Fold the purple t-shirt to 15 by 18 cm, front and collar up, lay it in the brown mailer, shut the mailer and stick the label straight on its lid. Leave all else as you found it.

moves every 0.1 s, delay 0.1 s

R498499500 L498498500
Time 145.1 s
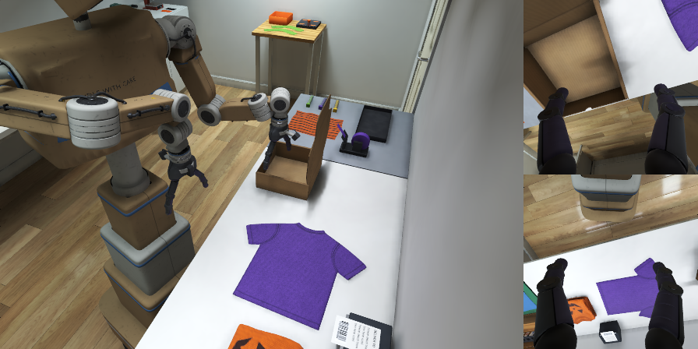C540 R443677436500600500562500579126t500426646i500574647e414588396 L513694507500600500438500421126t500575646i500426647e452656528

B503498506
B510492520
B519485538
B527480553
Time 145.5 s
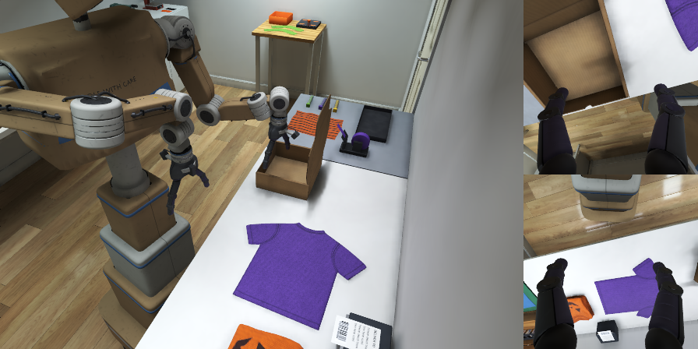C540 R445677435500600500559500581126t500426646i500574647e416588394 L513693509500600500441500419126t500575646i500426647e452656527

B531478562
L500499499 B530479559
B526481551
B518487535
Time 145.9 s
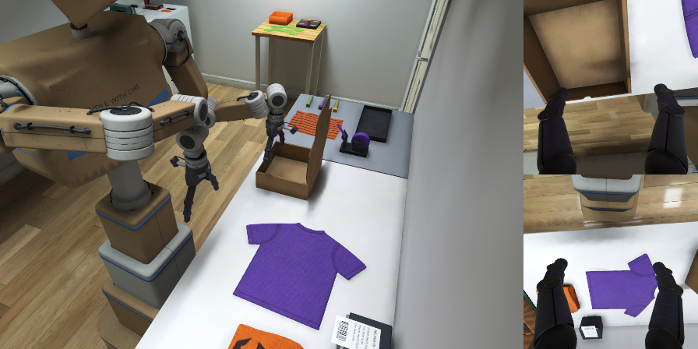C540 R455677431500600500545500590126t500426646i500574647e433588387 L510694515500600500456500410126t500575646i500426647e447656524

B508494516
hold
hold
hold
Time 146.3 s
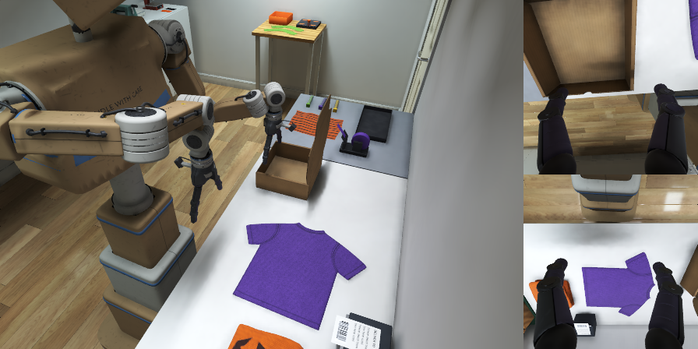C540 R458677431500600500540500591126t500426646i500574647e440588385 L509694517500600500460500408126t500575646i500426647e444656522

hold
R500499497
hold
hold
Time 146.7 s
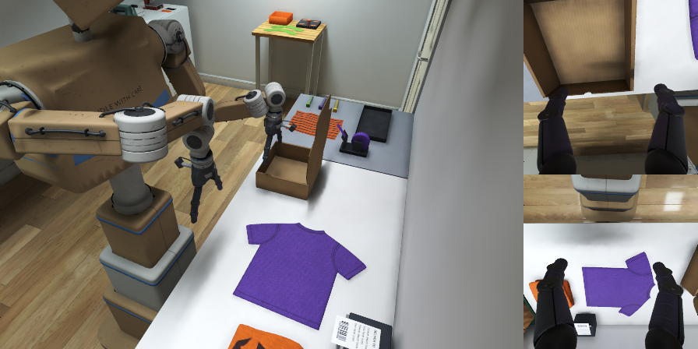C540 R458677430500600500541500591126t500426646i500574647e440588385 L509694517500600500460500409126t500575646i500426647e445656522

hold
R500499496500497500500t500512500i500488500 Lt500488500i500512500
R502500492500493500500e500494497
R503500490500491500500t500511499i500489499e501490497 Lt500489500i500511500
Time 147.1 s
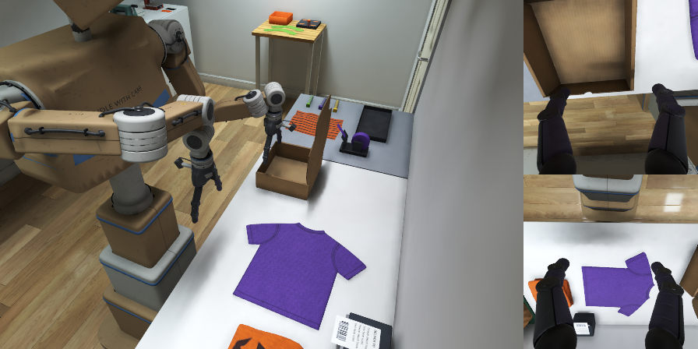C540 R459677429500600500538500593118t500432647i500567647e440588384 L509694517500600500460500408119t500568647i500433647e445656522

R504500490500490500500t500507499i500490499e501492497 Lt500493499i500510499
R504500490500489500500t500506500i500489500e500496496 Lt500494500i500511500
R504500489500488500500t500506500i500488500e501497494 Lt500495500i500511500
R505501488500488499500t500506500i500488500e500496494 Lt500494500i500512500
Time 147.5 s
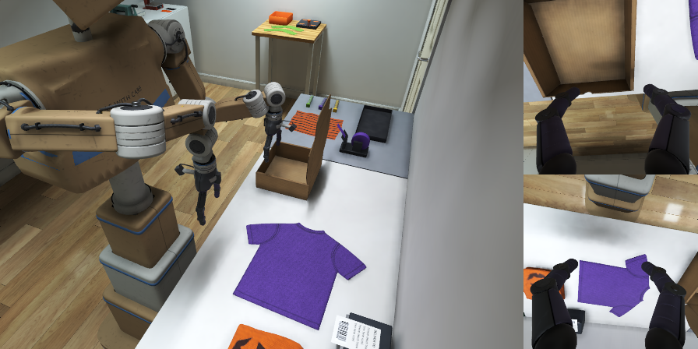C540 R461678425499600500523500597094t500443646i500554647e440585383 L509694517500600500460500408095t500558646i500446647e445656522

R505501486500487500500t500507500i500488500e500498493 Lt500493500i500512500
R506501486500486500500t500507500i500488500e500502492 Lt500492500i500512500
R506501485500485500500t500508500i500488500e500500492 Lt500492500i500512500
R506501485500485500500t500508500i500488500 Lt500492500i500512500
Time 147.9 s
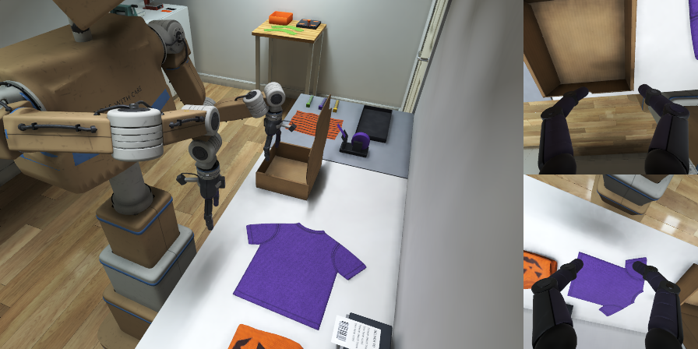C540 R464679420500600500504500600072t500451646i500540647e440584379 L509694517500600500460500408073t500549646i500460647e445656522

R506501485500485500500t500508500i500488500 Lt500492500i500512500
R506502485500485499500t500508500i500488500 Lt500492500i500505500
R507501484500484499500t500511500i500489500 Lt500489500i500505500
R507501484500483500500t500512500i500495500 Lt500488500i500504500
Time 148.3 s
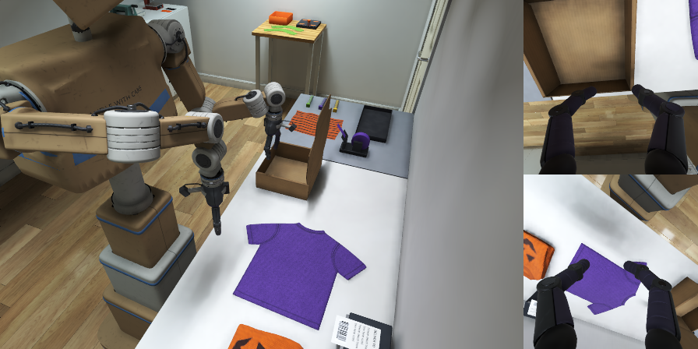C540 R467680414500600500481500598048t500461646i500526647e439583376 L509694517500600500460500408052t500539646i500471647e445655522

R507501483500483500500t500512500i500496500 Lt500492500i500501500
R507501483500483500500t500512500 Lt500495499i500512498
R507501483500483500500t500504499i500490498 Lt500496500i500501500
R507501484500483500500t500504500i500499500 Lt500493499i500509498
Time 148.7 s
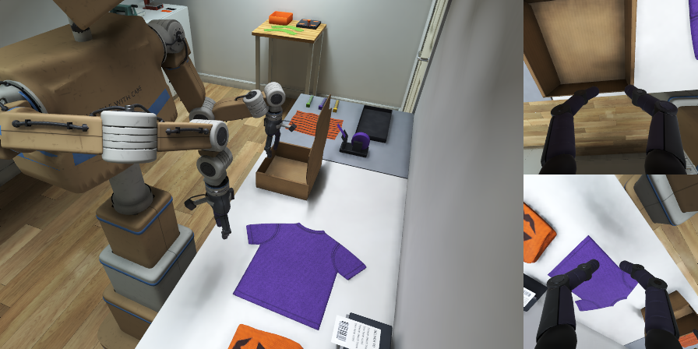C540 R471681407499600500458500591028t500476646i500521647e439582374 L509694517500600500460500408035t500529646i500477646e445655522

R507501484500484499500t500506498i500492497 Lt500498500i500496500
R507501484500484499500t500503501i500504501
R506501484500484500500 Li500495501
R506501485500485500500t500498501
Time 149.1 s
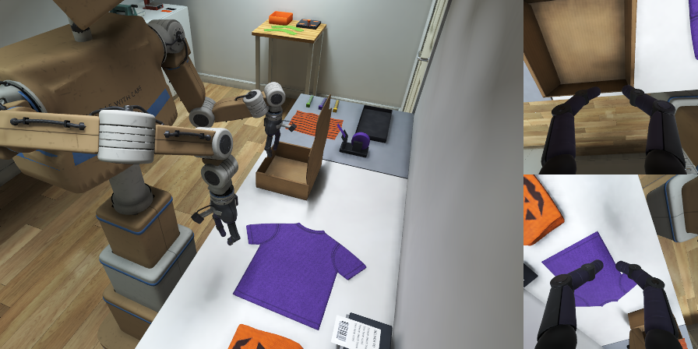C540 R474682400500600500438500578020t500480646i500516646e439581372 L509694517500600500460500408033t500526646i500476646e445655522

R506501486500485499500t500499500e499505497
R505501486500486499500e499507494
R505501487500487500500e501506496
R505501488500488500500
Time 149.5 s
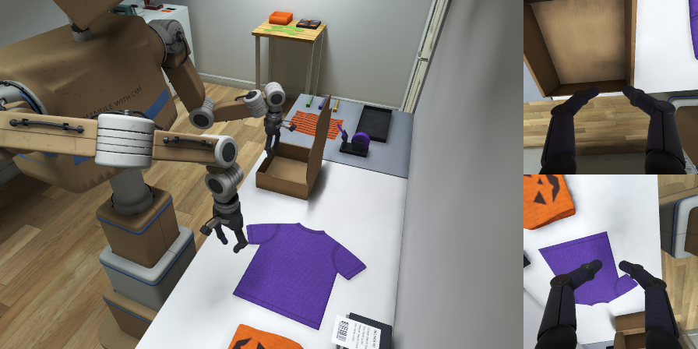C540 R477683395500600500422500563025t500479646i500520647e438582370 L509694517500600500460500408035t500526646i500475646e445655522

R505500488500488500500
R504500489500489500500e500507499
R503500490500490500500
R502501491500490499500
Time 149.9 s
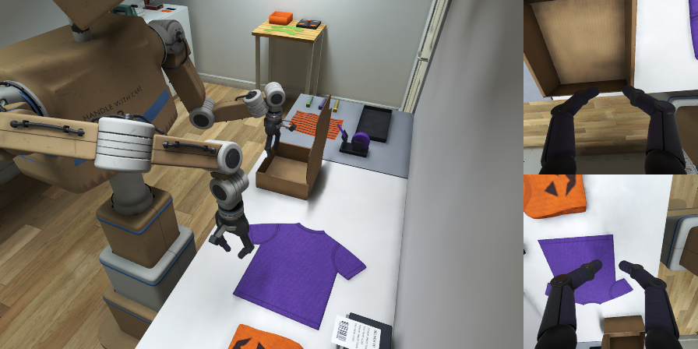C540 R480684390500600500413500549025t500479646i500520647e438583369 L509694517500600500460500408035t500526646i500475646e445656522

R502500492500492499500
R501499495500495500500
hold
hold
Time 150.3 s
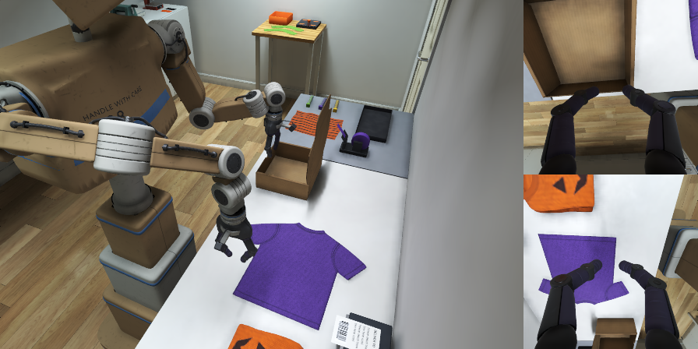C540 R482684387500600500408500540025t500479646i500520647e438584369 L509694517500600500460500408035t500526646i500475646e445656522

hold
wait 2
R497498499
R496497499
hold
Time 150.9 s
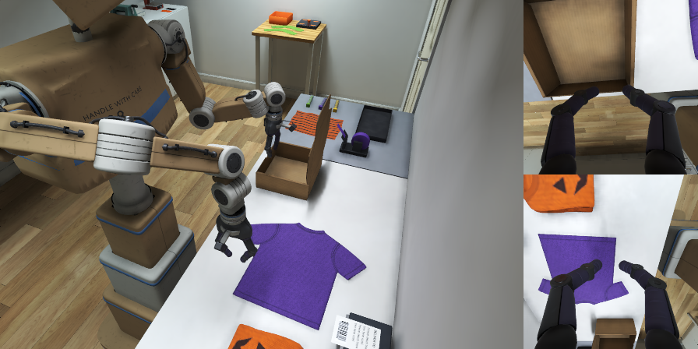C540 R481684387500600500408500540025t500479646i500520647e438584369 L509694517500600500460500408035t500526646i500475646e445656522

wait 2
L499498500
L500496503503505499500
L503492508508513497500
L506487514515523496500
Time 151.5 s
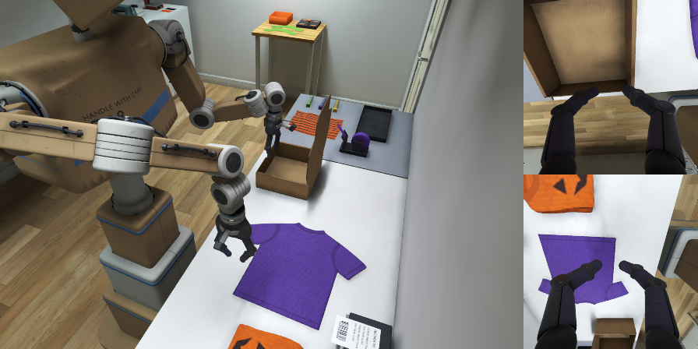C540 R481684387500600500408500540025t500479646i500520647e438584368 L509693518500600501457501410035t500526646i500475646e445656523

L509482519522534495500e504495522
L511477520528543496500e504493527
L510474518533551498500e504490533
L508473514538557501500e504486538
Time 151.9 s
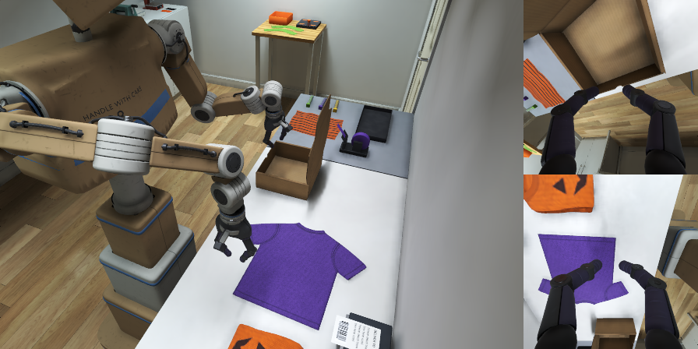C540 R481684387500600500408500540025t500479646i500520647e438584368 L513687526513595528423528442035t500526646i500475646e446654532

L504476509540559504500e504483538
L499480504543561508500e504480538
L492486500544559511500e504478536
L487491498543557513500e504476533
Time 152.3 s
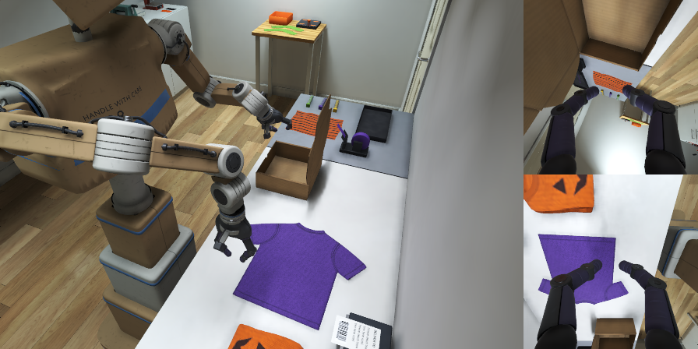C540 R481684387500600500408500540025t500479646i500520647e438584368 L517676531546571553412529538035t500526646i500475646e447647549

L483496499539550514500e503477528
L481500500535542514500e503480523
L481502501530535512500e503483518
L484501501522525509500e502487512
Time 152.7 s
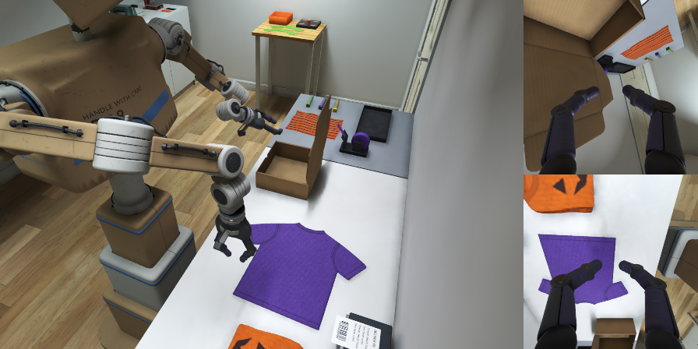C540 R481684387500600500408500540025t500479646i500520647e438584368 L511674530572553544464476590035t500526646i500475646e448636562

L489500501513515506500e501492507
hold
L498499499501501501500
hold
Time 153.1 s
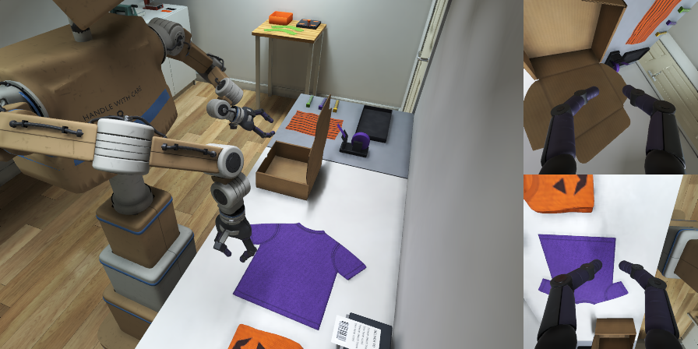C540 R481684387500600500408500540025t500479646i500520647e438584368 L507675530578552535491453588035t500526646i500475646e448632566

hold
hold
hold
L498498500
L497497499
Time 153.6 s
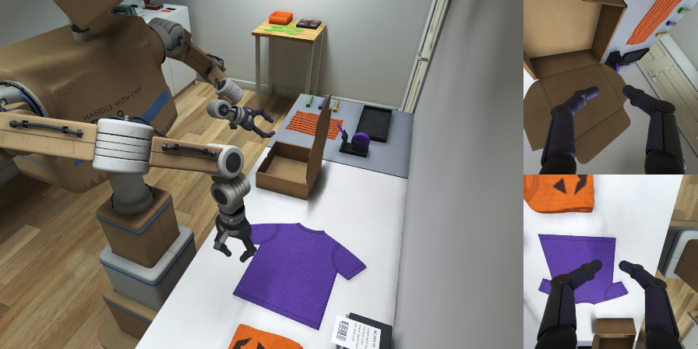C540 R481684387500600500408500540025t500479646i500520647e438584368 L507675530578552536490454588035t500526646i500475646e448633566

hold
hold
L499498500
L499499499
L499502493499502502500
